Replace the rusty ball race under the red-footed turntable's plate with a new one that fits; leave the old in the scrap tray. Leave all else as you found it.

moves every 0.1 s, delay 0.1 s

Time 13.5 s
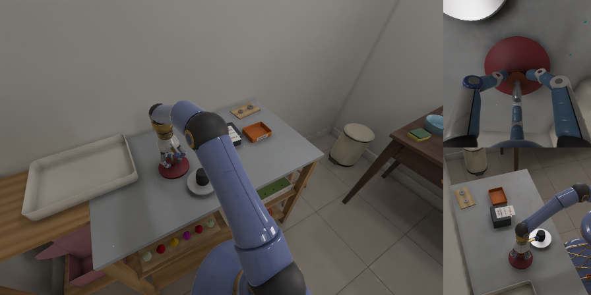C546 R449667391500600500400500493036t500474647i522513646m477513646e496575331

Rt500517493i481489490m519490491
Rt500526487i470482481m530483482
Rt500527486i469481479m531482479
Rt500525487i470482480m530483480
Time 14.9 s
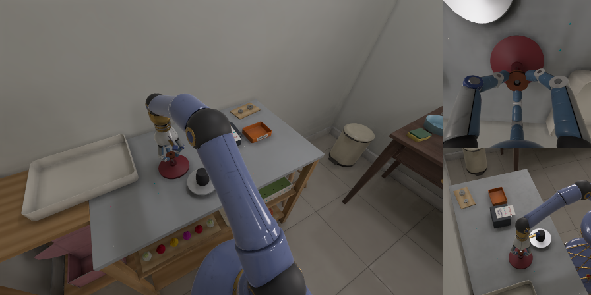C546 R449655390500600500400500493033t500476646i521512646m479512646e498570328

R528483488
R524494489499500499500
R513499494
R504500498
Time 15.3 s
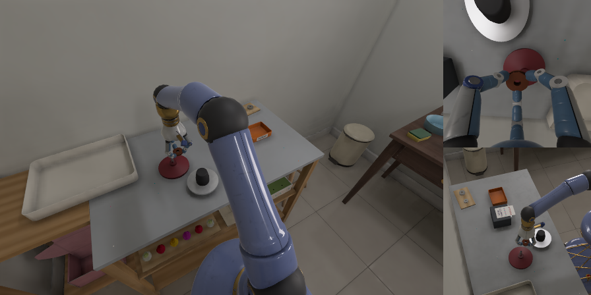C546 R460647386500600500400500493033t500476646i521512646m479512646e505560323

hold
hold
hold
B501496501
B503489502
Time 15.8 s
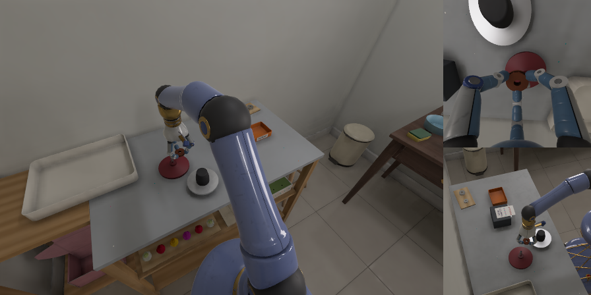C546 R461647386500600500400500493033t500476646i521512646m479512646e506560322

B505481504
B508474506
B510467507
B512460509
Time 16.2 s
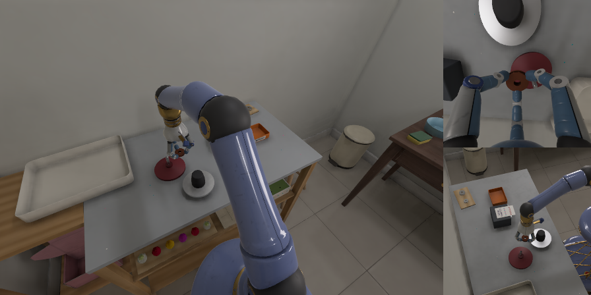C545 R461647386500600500400500493033t500476646i521512646m479512646e506560323

B513455510
B515449511
B517444512
B518440513
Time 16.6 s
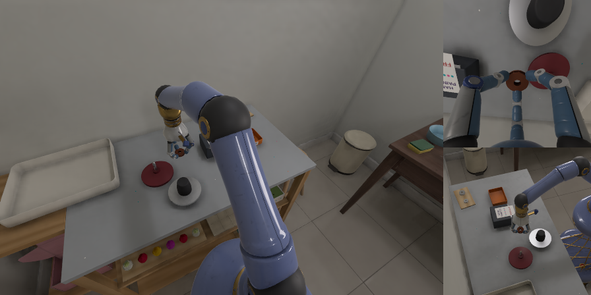C545 R461647386500600500400500493033t500476646i521512646m479512646e506560323

B519437514
B520434515
B520434514
B520433515
